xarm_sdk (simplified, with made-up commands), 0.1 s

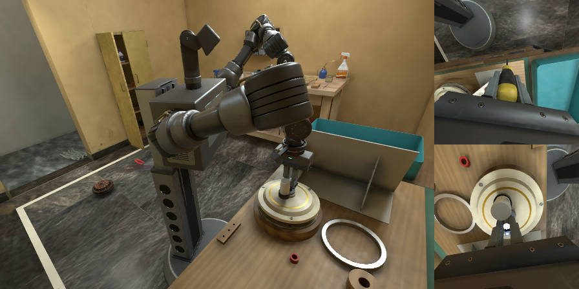R 437 -157 168, 0 0 -100, -93 36 0, 14. L 381 254 286, -1 0 -100, 71 71 0, 29. Base. Camera 410 -756 634, -31 82 -48, 95 31 -7
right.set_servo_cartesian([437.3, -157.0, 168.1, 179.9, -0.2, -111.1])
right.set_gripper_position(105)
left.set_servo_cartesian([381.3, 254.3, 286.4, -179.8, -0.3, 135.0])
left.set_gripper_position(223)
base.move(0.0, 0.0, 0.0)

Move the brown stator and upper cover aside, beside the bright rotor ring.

right.set_servo_cartesian([435.3, -157.3, 173.6, 180.0, -0.2, -111.1])
right.set_gripper_position(2)
left.set_servo_cartesian([379.8, 254.7, 286.8, -179.8, -0.2, 135.0])
left.set_gripper_position(0)
